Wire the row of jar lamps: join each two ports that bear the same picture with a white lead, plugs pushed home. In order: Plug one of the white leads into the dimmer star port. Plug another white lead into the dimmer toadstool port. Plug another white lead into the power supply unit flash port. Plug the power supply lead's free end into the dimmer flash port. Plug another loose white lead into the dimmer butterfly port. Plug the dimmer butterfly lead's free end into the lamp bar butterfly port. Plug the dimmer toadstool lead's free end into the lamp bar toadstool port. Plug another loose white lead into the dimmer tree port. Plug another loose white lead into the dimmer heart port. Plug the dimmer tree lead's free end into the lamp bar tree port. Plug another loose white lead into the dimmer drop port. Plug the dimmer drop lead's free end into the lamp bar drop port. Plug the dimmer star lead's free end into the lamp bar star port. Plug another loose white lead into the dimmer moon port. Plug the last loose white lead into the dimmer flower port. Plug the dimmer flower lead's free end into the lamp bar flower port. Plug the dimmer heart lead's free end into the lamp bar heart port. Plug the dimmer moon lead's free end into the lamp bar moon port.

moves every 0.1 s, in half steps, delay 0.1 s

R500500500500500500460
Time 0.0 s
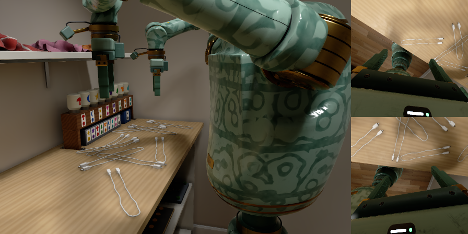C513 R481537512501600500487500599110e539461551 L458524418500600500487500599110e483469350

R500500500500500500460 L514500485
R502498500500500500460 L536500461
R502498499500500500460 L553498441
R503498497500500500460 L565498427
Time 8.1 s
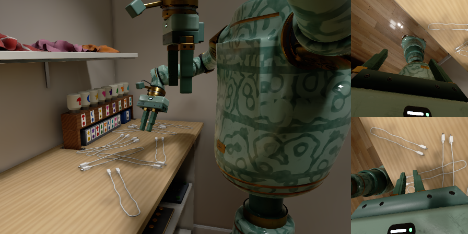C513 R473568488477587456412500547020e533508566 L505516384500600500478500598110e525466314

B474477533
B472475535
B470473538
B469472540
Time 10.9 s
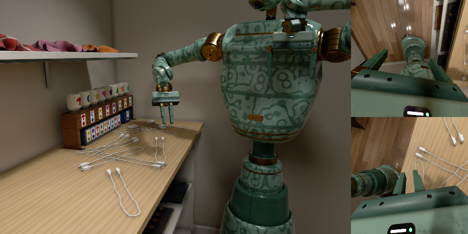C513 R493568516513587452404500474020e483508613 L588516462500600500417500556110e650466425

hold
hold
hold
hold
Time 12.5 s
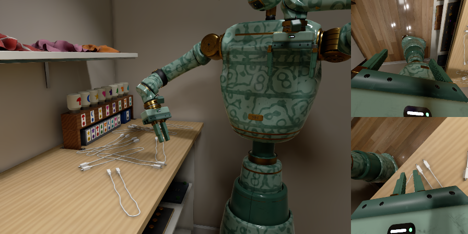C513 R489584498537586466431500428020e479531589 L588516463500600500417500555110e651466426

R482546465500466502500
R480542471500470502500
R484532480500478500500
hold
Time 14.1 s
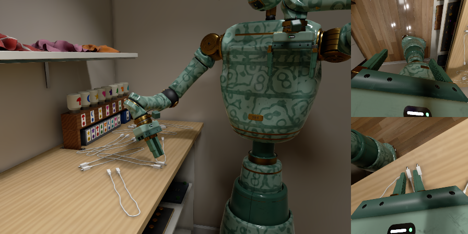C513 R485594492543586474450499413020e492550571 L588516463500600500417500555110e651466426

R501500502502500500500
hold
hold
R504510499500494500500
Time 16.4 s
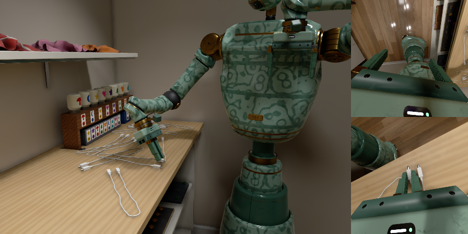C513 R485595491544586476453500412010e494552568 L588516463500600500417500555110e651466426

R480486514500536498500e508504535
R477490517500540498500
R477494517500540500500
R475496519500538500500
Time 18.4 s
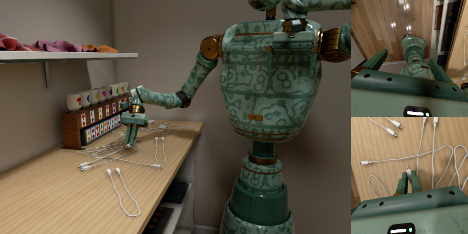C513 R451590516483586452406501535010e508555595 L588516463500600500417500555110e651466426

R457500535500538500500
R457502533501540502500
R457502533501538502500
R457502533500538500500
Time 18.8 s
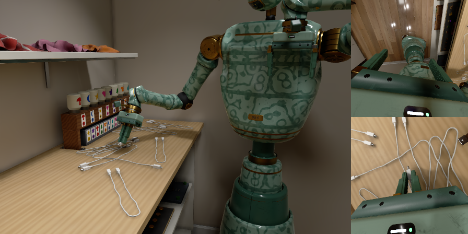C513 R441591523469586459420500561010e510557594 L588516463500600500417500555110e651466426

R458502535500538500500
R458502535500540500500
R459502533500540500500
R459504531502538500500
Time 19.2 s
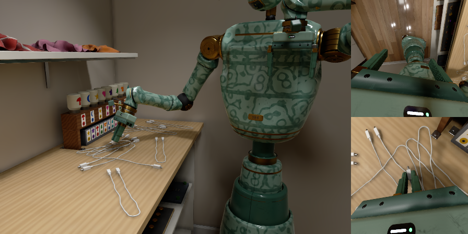C513 R432591530459586469441501581010e510558591 L588516463500600500417500555110e651466426

R459504531502538500500
R461504532502538500500e497508468
R461502532500540502500
R464500530500540502500
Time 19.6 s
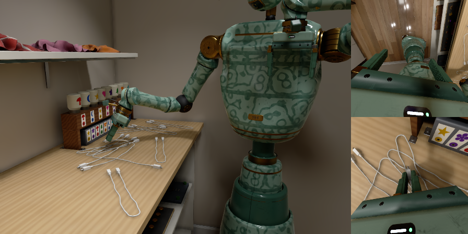C513 R423592537453586483467501594010e509559586 L588516463500600500417500555110e651466426

R466500531502538500500
R466500529502538500500
R466502529500540500500
R469506527500540500500
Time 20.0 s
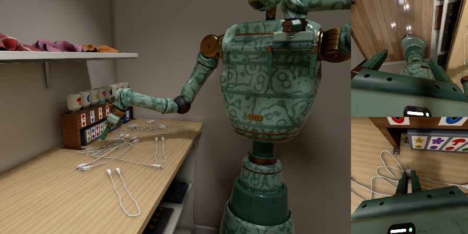C513 R415593544449586498496501600010e506560579 L588516463500600500417500555110e651466426

R472510524502538500500
R476512521502532500500
R486508513500520502500
hold
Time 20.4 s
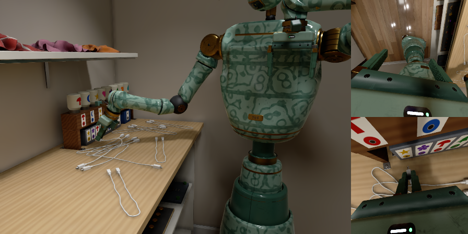C513 R409595549451586511522500598010e502558571 L588516463500600500417500555110e651466426

hold
hold
R487498501
R477498503502498500500
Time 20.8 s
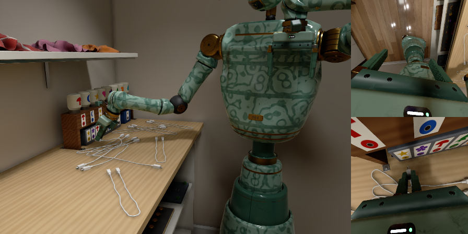C513 R409595549450586511523501597010e502558571 L588516463500600500417500555110e651466426

R477496503
R483498504
R486498505
R487498503
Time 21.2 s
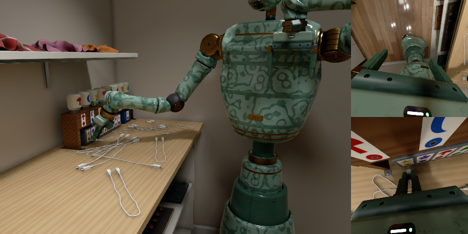C513 R404595550450586512523500597010e498555571 L588516463500600500417500555110e651466426

R485498503
R483500504
R481500504
R478500505
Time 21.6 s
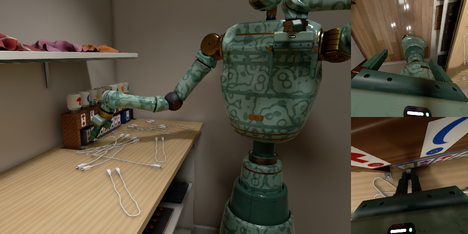C513 R402595550451586512523500597010e496554570 L589516463500600500417500555110e651466426

R478500505
hold
R496500501
R502500499
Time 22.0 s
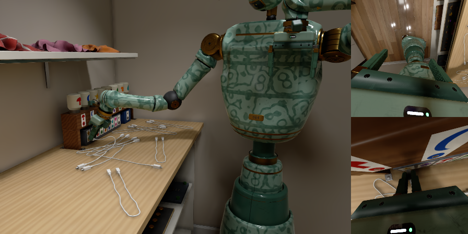C513 R401595550451587512523500597010e495553570 L589516463500600500417500555110e651466426

hold
R502500499
hold
hold
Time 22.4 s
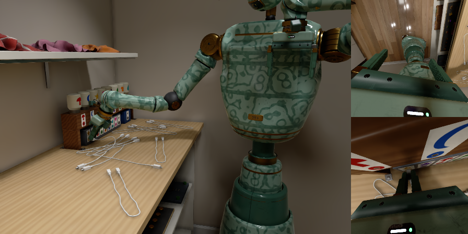C513 R401595550450586512523500597010e496554570 L588516463500600500417500555110e651466426

R504500499
hold
hold
R504500499499500498510
hold
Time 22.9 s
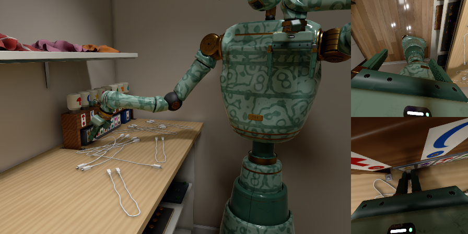C513 R401595550449585512523500597010e496554570 L588516463500600500417500555110e651466426

hold
hold
R502496500
R511476498502500500500
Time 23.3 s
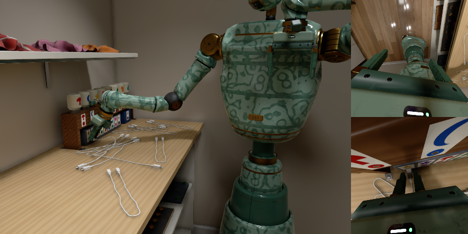C513 R402595550450586511523500597020e496554570 L588516463500600500417500555110e651466426

R521458499502502500500
R529462509502516500500
R532480522502530500500e518512486
R533492533500538500500
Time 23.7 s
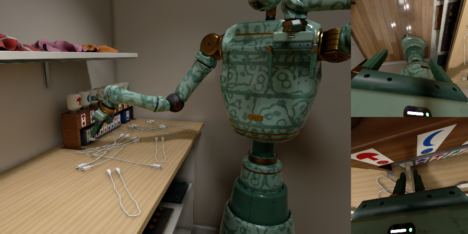C513 R406588551451586514527499596020e499556568 L588516463500600500417500555110e651466426

R536496538500540500500
R538496540500540500500
R540496541500540500500
R541496543502540499500
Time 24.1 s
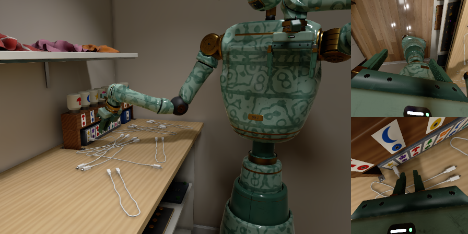C513 R413587558456586527553500585020e504559564 L588516463500600500417500555110e651466426

R543496543502538499500
R545494544500538500500
R546494546500540500500e519508482
R548496549500540500500e516506483
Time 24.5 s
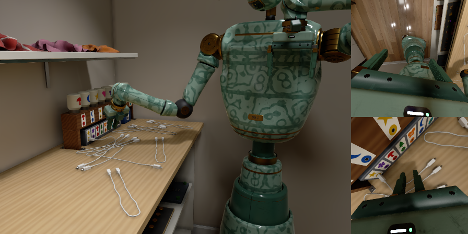C513 R423586569467586540577500563020e510562558 L588516463500600500417500555110e651466426

R545498550500540498500e514504483
R546498548500538498500
R547498551502540500500
R549500551502540500500
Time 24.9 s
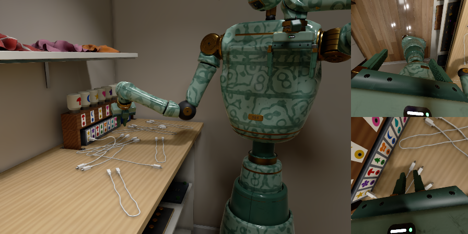C513 R432586578479586546591500542020e512562556 L588516463500600500417500555110e651466426

R547500551500538498500
R547500551500538498500
R547500551500540500500e501498494
R545500550500540500500
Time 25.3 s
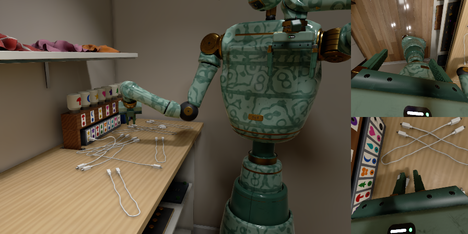C513 R442586589493586550599500514020e514562552 L588516463500600500417500555110e651466426

R545502550500538500500
R543504550502538500500
R543504550502538500500
R542502549500538500500
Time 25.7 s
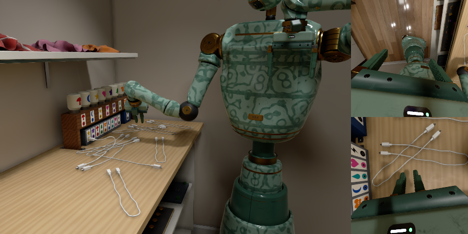C513 R452586600508586550599500484020e513562551 L588516463500600500417500555110e651466426

R542504547500538500500e484496508
R540506547500538498500e485496513
R538506546500538498500
R535504543500538500500
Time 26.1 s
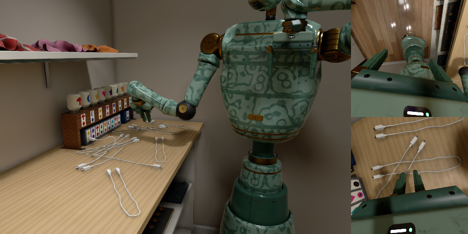C513 R462588612524586545589500454020e509560553 L588516463500600500417500555110e651466426

R535506542500538500500
R533506541502538500500
R529506540502538500500
R530508538500538500500
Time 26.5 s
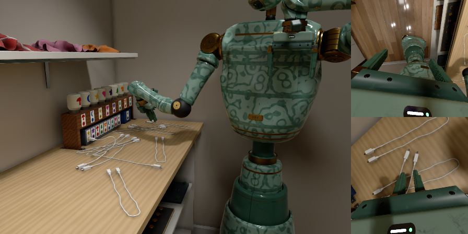C513 R469589621535586537571500430020e503558556 L588516463500600500417500555110e651466426

R528508536500538500500e475488527
R524506535500538500500e474488531
R523506534502538500500
R520508528502538500500
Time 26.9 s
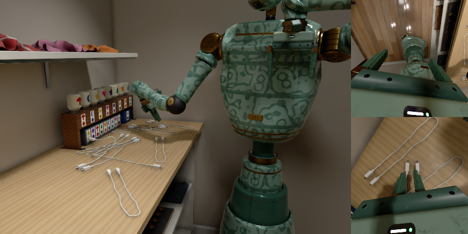C513 R475591628543586526551500414020e499556561 L588516463500600500417500555110e651466426

R515508522500536502500
R507506512500522502500
hold
hold
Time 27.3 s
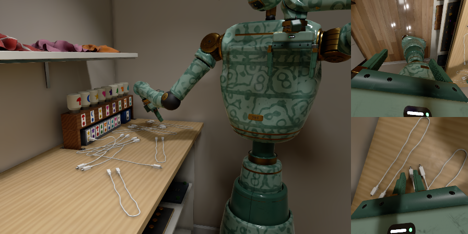C513 R478593633547587515529500404020e494552565 L588516463500600500417500555110e651466426

hold
R502514499
R505528497
R505530497
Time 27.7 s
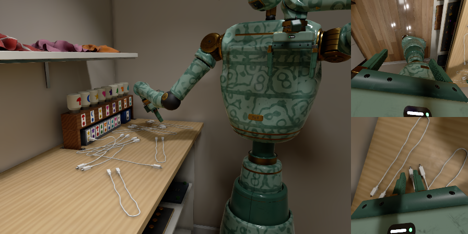C513 R478594632547587515529501404020e494553565 L588516463500600500417500555110e651466426

R502526499
R500518500
R500512502
R500506500
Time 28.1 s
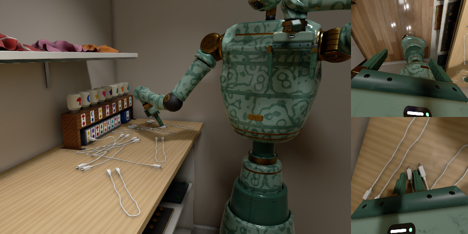C513 R478600632548587515529501404020e496554566 L588516463500600500417500555110e651466426

hold
hold
hold
R500500500500500500479
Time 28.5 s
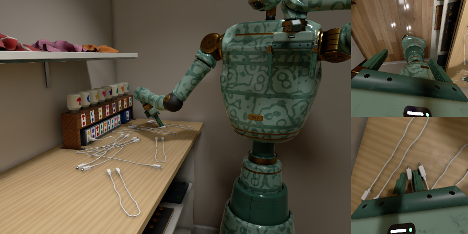C513 R478600632547587515529501404020e497554566 L588516463500600500417500555110e651466426

hold
hold
hold
R500488502
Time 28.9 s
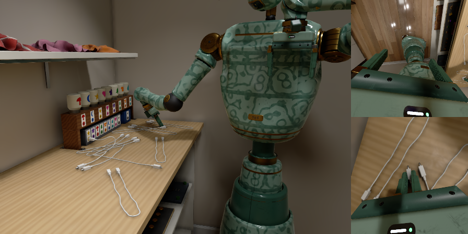C513 R478600632547587515529501404010e497554566 L588516463500600500417500555110e651466426

R500466502
R497458497500492498500
R490468489500478498500
R485480484500466498500
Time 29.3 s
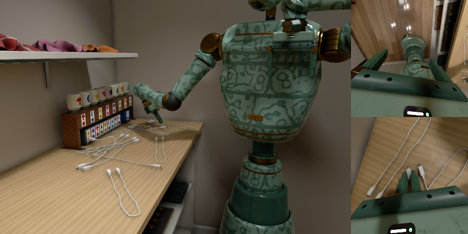C513 R478594631547586518534501406010e495553564 L588516463500600500417500555110e651466426

R482486479500462500500
R481492477500462500500
R478496474500462500500
R476498473500462500500e536518486
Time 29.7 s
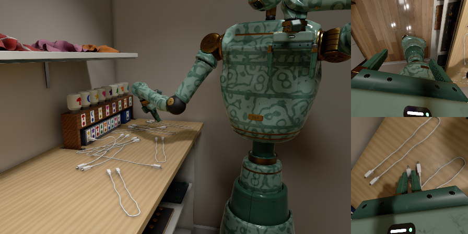C513 R473592627540586531559501419010e500556559 L588516463500600500417500555110e651466426

R474498473500462500500e535518490
R474498471500460500500e533516492
R473498469498460500500e529514491
R469498468498462500500
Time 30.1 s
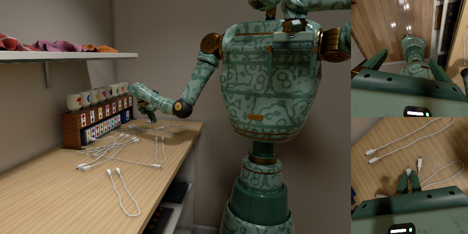C513 R468591620530586541580501440010e507560556 L588516463500600500417500555110e651466426

R467498467500462500500
R467498467500462500500
R465496467500462500500
R463496466500462500500
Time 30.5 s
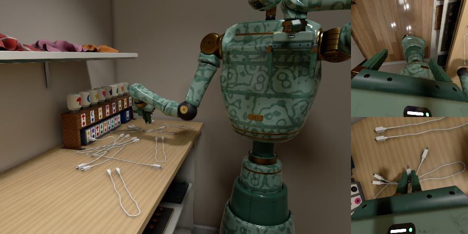C513 R460591613517586548594501465010e513562555 L588516463500600500417500555110e651466426

R461498464500462500500e518508509
R462498462498462500500e516508512
R461498464498462500500
R460498463498462501500
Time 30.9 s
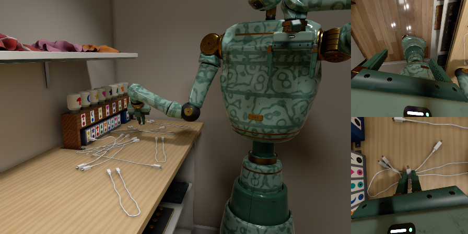C513 R452590605503586551600500494010e516564556 L588516463500600500417500555110e651466426

R458500463500462502500
R458500463500462500500
R458502463500462500500
R458502463498462500500e500502525
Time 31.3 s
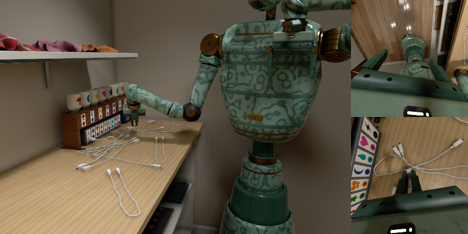C513 R443590596489586550597500522010e517565558 L588516463500600500417500555110e651466426

R458504463498462500500
R458504463500462502500
R456504462500462502500
R458502463500462500500
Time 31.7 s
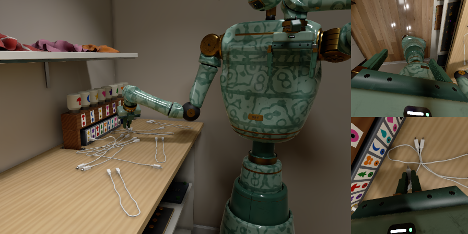C513 R433591588475586545587500549010e517565563 L588516463500600500417500555110e651466426

R458502463498460500500
R457502465498460501500e486494534
R457502465498462501500e483492535
R458500463500462500500e480490532
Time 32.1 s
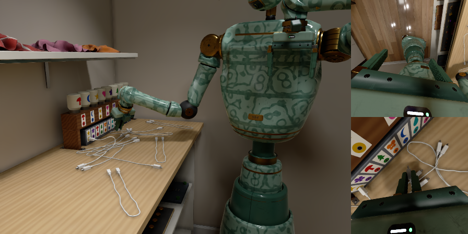C513 R424592580463586536569500572010e514564569 L588516463500600500417500555110e651466426

R459500465500460500500e478490530
R461502468498460500500
R464506469498460501500
R471512474498462501500
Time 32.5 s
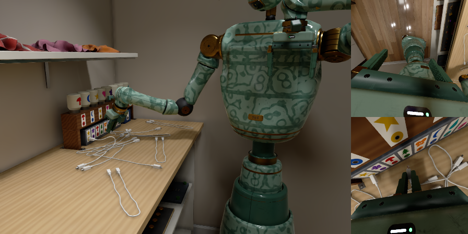C513 R415592572455586524545499589010e509562575 L588516463500600500417500555110e651466426

R476514480498462500500
R482510487500472500500
R491504494500486502500
hold
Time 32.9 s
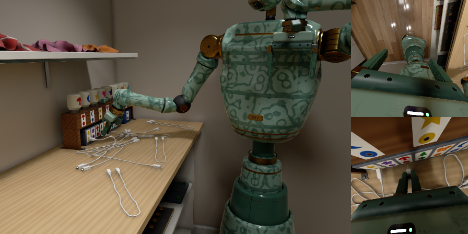C513 R411595569450586512523499597010e507559581 L588516463500600500417500555110e651466426

hold
hold
R495500505500502500500
R490500506498502500500
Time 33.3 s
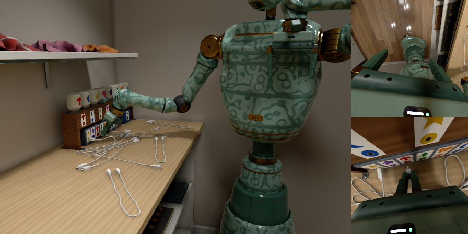C513 R410595569450586512523500597010e507559582 L588516463500600500417500555110e651466426

R486500505
R485500504
R485498504
R484500506
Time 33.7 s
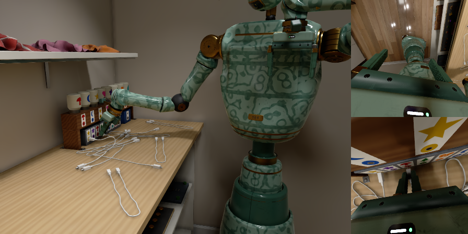C513 R407595569450586511523501597010e505558582 L588516463500600500417500555110e651466426

R480500505501502502500
R480500507
R484500506
R486500505
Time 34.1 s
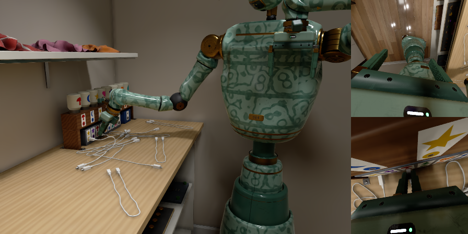C513 R406595570451586511523500597010e502557581 L589516463499600500417500555110e651466426

R493500502
R501500502
R504500501500500502500
hold
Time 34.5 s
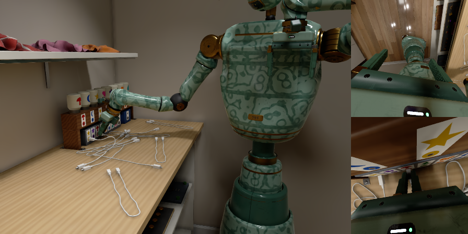C513 R406595570450586511523501597010e503557582 L588516463500600500417500555110e651466426

hold
R501500502500502500510
hold
hold
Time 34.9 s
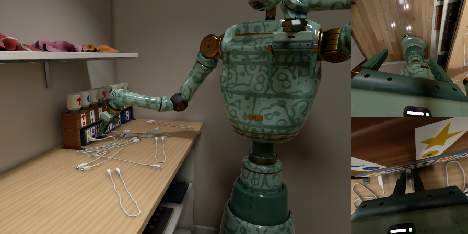C513 R406595570450586511524501597020e503557582 L588516463500600500417500555110e651466426

hold
R502496499
R513476497
R524456495
R530460505500514500500e513508491
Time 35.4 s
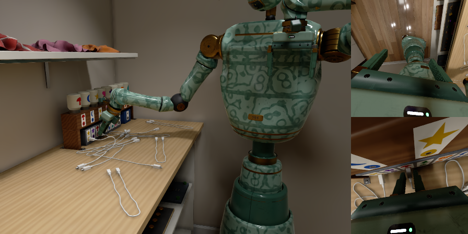C513 R407593570450586511524501597020e504558581 L588516463500600500417500555110e651466426

R531474516500528498500
R531486524500536498500
R530492528500538498500
R532494530500540500500
